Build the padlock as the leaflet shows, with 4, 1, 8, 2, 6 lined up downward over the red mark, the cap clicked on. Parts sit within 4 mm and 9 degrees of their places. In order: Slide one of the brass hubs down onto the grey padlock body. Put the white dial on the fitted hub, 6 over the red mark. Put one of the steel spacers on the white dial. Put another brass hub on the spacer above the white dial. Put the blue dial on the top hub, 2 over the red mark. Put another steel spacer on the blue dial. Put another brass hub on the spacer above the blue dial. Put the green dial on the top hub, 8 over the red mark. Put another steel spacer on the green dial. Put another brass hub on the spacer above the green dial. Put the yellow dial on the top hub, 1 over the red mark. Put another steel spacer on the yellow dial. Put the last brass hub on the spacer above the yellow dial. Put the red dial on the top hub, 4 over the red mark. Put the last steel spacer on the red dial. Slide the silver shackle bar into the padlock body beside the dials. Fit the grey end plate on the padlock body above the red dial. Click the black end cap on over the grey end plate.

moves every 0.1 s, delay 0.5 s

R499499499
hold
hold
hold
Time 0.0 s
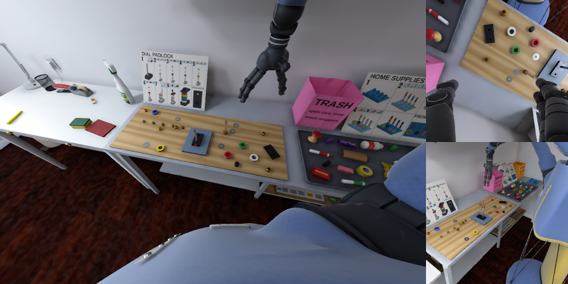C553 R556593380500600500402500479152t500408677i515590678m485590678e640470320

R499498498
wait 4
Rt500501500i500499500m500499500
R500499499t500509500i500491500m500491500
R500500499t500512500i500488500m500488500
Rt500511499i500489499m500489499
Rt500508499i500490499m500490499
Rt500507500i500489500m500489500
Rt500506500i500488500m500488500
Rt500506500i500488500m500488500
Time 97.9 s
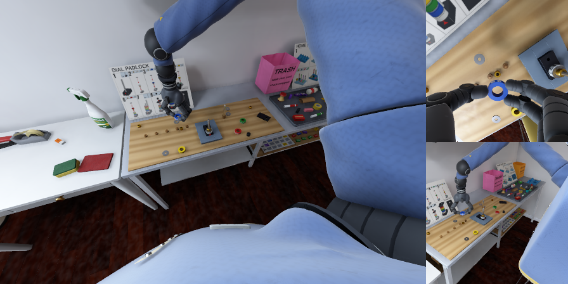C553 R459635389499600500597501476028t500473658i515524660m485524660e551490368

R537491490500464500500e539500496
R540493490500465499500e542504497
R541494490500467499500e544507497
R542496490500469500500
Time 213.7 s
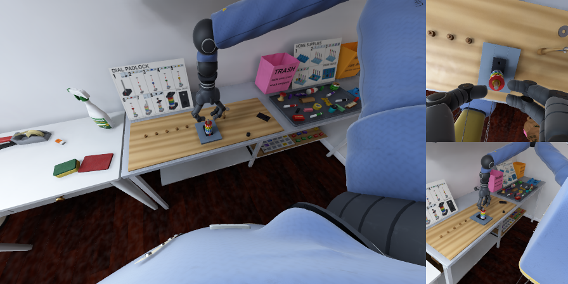C553 R498628384499600501591500542033t500472658i515528660m485527660e598502367

R524504545m500501500e505506501
R523509543e503510503
R522519540e501516506
R520527537e498520508
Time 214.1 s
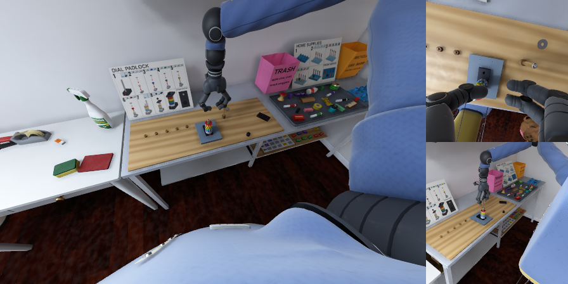C553 R507627401499600500591501542031t500472658i515526660m485526660e603503366

R518534533e496524510
R515537529e496528511
R513535524e501535511
R511531520e503537510
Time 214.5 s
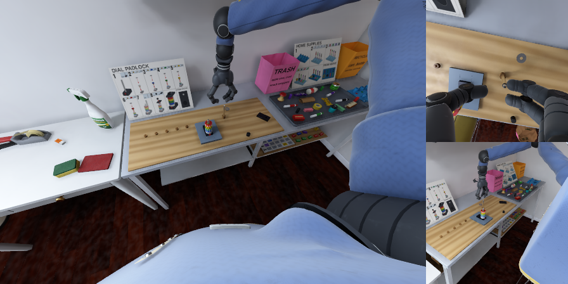C553 R517631420500600499591501542032t500472659i515527661m485527660e604506367

R508523513
R504515507
R500506501
R499501499
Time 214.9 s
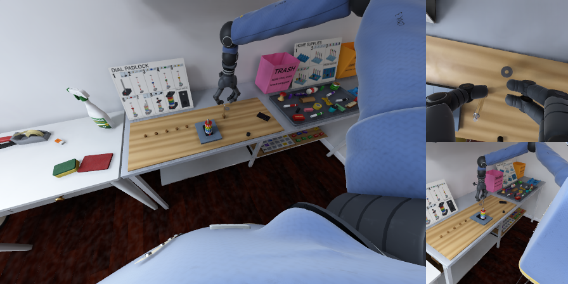C553 R524646433500600499591501542032t500472659i515527661m485527660e603517370

hold
hold
hold
hold
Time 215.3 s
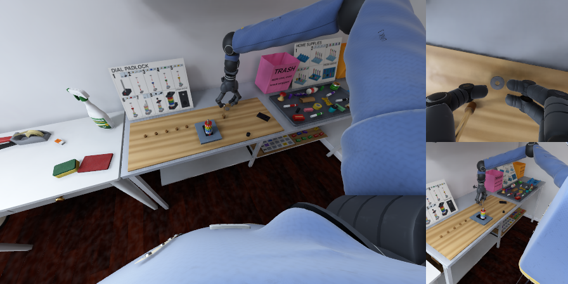C553 R526654437500600499591500542032t500472659i515527661m485527660e603524372

hold
R499504499
R499510499
R499514499
R499513499
R499510498
R499505499
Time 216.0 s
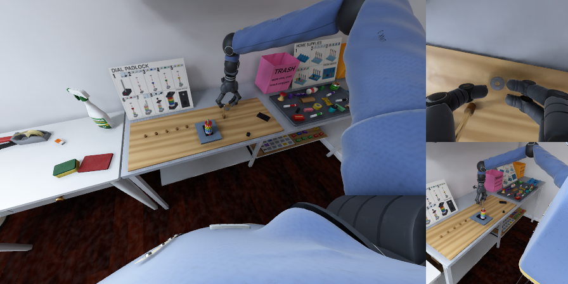C553 R526654437500600500591500542032t500472659i515527661m485527660e603524372

R499501499
hold
hold
Rt500505500i500495500m500495500
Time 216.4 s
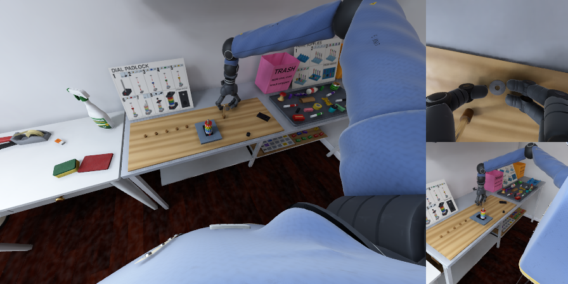C553 R526660437500600500591500542032t500472659i515527661m485527660e603528373

hold
hold
Rt500503500i500495500m500496500
Rm500496500
Rt500503500i500495500m500496500
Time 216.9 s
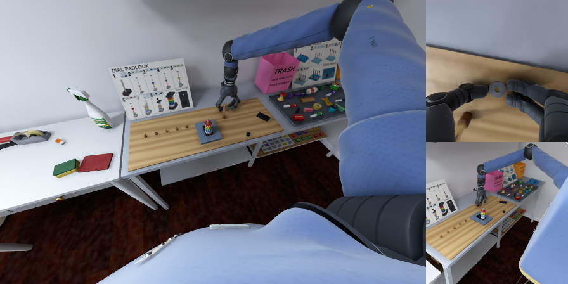C553 R526661437500600500591500542032t500472659i515526660m485527660e602528374

Rt500498500i500499500m500500501
Rt500501499m500499500
Rt500503498i500498499m500498499
Rt500504498m500498499
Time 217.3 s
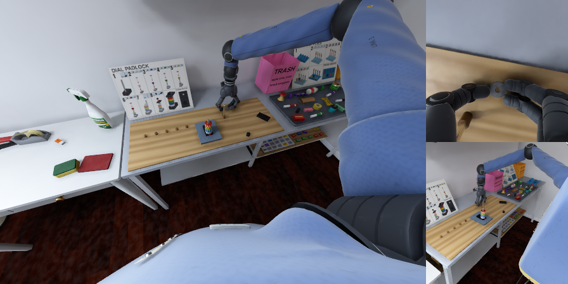C553 R526661437500600500591500542022t500477659i515521660m485522660e602528374

R499497498t500505498i500497499m500497499
R499491498
R498479495m500496499
R495466489
R490458480
R486454472e506475491
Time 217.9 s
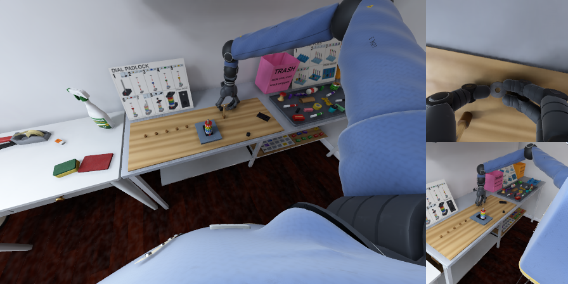C553 R526661437500600500591500542021t500477658i515520660m485521660e602528374

R485453468e504474491
R484454467e503475491
R483459464e502479492
R480467458e500484494
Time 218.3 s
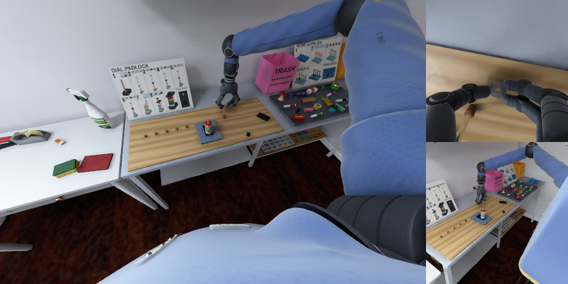C554 R525651434500600501591500542021t500477659i515520660m485521660e605521371

R477477452e499488496
R475486449e496493499
R475493448e493496501
R475497447e490499503
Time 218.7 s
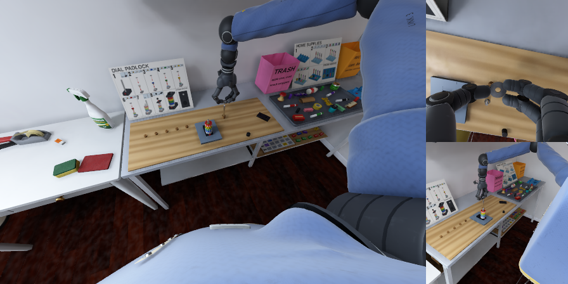C553 R519633422500600501591500542021t500477659i515520660m485521660e608510367

R476500449e489500504
R478502454e488501505
R482504463
R488507476
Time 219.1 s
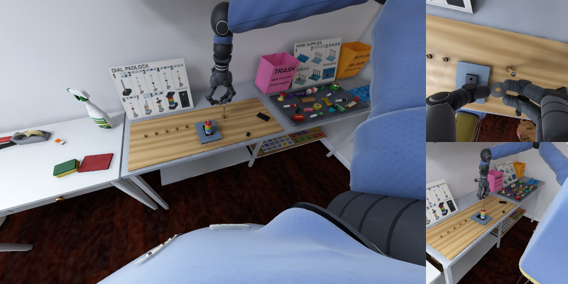C553 R510624402500600501591500542021t500477659i515520660m485521660e606505365

R494507487
R497503495
hold
R499499499499500500500
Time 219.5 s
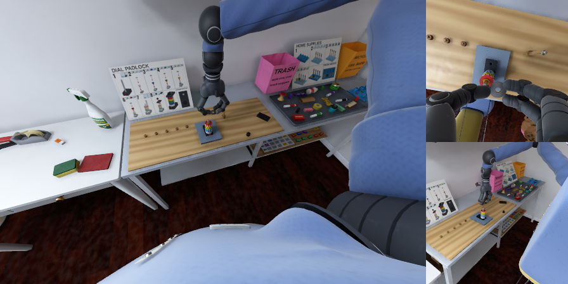C553 R500625383500600501591499542021t500477659i515520660m485521660e601504367

hold
R499499499
hold
hold
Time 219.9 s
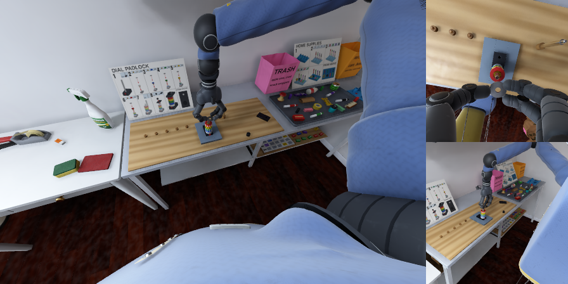C553 R498627378500600501591500542021t500477659i515520660m485521660e600505368

hold
hold
hold
hold
hold
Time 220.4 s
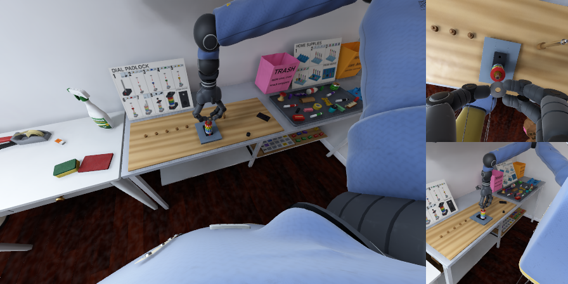C553 R498627378500600500591500542021t500477659i515520660m485521660e600506368

R496502504
R494507509
R493510509
R495510505
R498508502501500500500
R499506499t500503499i500496498m500495497
hold
R499500499
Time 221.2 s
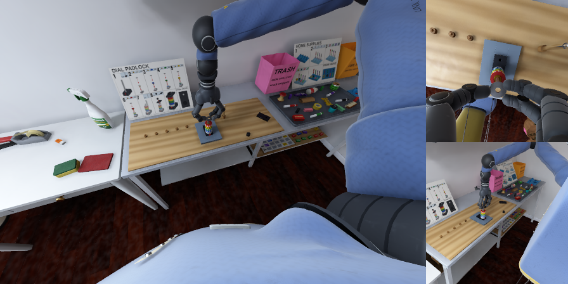C553 R496630381500600499591500542021t500477659i515520660m485521660e598508370

hold
hold
R500504498
R500509498
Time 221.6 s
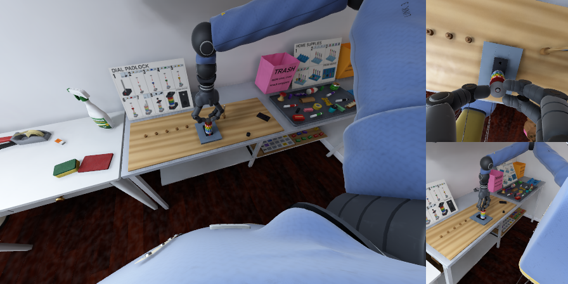C553 R496633382500600500591500542021t500477659i515520660m485521660e597510370

R499510499
R499507499i500498499m500497499
Rt500501500i500499500m500499500
Rt500499500i500501500m500501500
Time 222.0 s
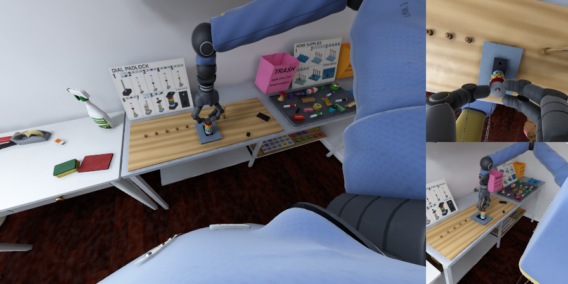C553 R496634382500600500591500542021t500476659i515519659m485520659e597510371

Rt500498500i500503500m500502500
R499499499t500496500i500504500m500504500
Ri500504500
Rt500499499i500503500
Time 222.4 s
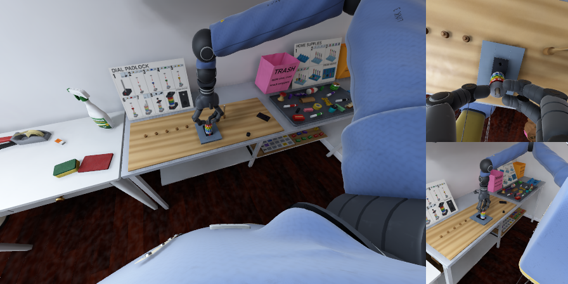C553 R496638382500600500591500542021t500476659i515519660m485520660e597512371

hold
hold
hold
R499490499m500501500e502493497
